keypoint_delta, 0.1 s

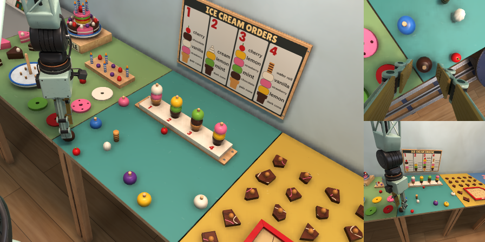R -321 822 838, 0 100 0, 17 0 -99, 59. Camera 883, 6 67 74, 100 -9 0

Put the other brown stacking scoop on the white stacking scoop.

R501523499499499502499499502
